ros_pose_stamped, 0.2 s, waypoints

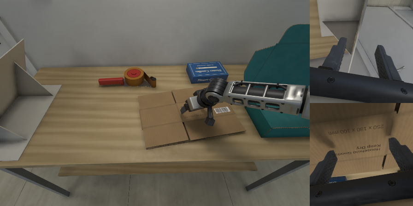R 542 -169 45, 40 13 -91, -30 95 0, 90. L 524 546 297, 26 45 -85, -2 89 46, 50. Base. Head 0 49. Camera 118 0 563, 66 0 -75, 0 -100 0
right_pose: {position: {x: 0.5421, y: -0.1689, z: 0.0454}, orientation: {x: -0.148, y: 0.965, z: 0.033, w: 0.213}}
right_gripper: {position: 0.0900}
left_pose: {position: {x: 0.5244, y: 0.5461, z: 0.2974}, orientation: {x: 0.020, y: 0.962, z: 0.238, w: 0.131}}
left_gripper: {position: 0.0498}
base: {forward: 0.0000, left: 0.0000, turn_left: 0.000}
head: {pan: 0.001, tilt: 0.849}

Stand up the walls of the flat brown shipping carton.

right_pose: {position: {x: 0.5421, y: -0.1689, z: 0.0294}, orientation: {x: -0.148, y: 0.965, z: 0.033, w: 0.214}}
left_pose: {position: {x: 0.5243, y: 0.5461, z: 0.2973}, orientation: {x: 0.020, y: 0.962, z: 0.238, w: 0.131}}
